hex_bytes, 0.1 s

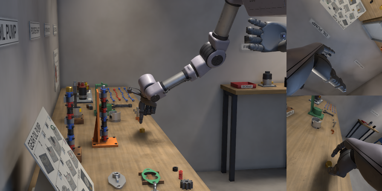R -7 438 1956, -16 99 3, 19 0 98, 20, tips 15 21 124, 22 69 125, 5 43 73, -11 40 65, -27 38 59. L 318 31 997, -19 -12 -97, 98 -6 -18, 96, tips 15 12 123, 26 -105 124, 5 -106 125, -16 -106 122, -40 -102 103. Base. Camera 504, 0 16 99, 100 0 0

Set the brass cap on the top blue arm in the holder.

7EC82181F8047FB809BD5800800800800800800800800800800800800800800800800800800800800800000800800800800800800800800800800800800800800800800800800
